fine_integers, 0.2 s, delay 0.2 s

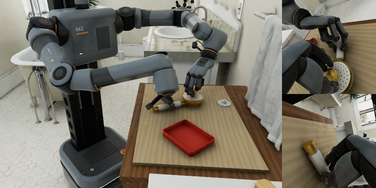R 548 86 34, 7 54 -84, -95 30 12, 14, tips 17 25 123, 24 57 125, 6 54 125, -14 43 56. L 587 182 75, 0 0 -100, -14 99 0, 34, tips 17 -21 124, 26 -71 125, 6 -72 125, -13 -40 67. Camera 1071 -498 490, -68 56 -47, 64 77 -1
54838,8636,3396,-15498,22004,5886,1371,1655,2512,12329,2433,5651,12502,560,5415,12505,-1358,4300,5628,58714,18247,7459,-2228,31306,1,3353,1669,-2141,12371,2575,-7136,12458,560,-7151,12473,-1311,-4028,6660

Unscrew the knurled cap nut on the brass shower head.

54866,8581,3270,-15538,22001,5863,6,2715,8028,9028,2136,2227,10450,560,2533,10371,-1349,4309,5630,58798,18170,7358,10666,29548,-6,3117,1672,-2396,12372,2557,-6940,12457,560,-6895,12473,-1320,-4022,6608
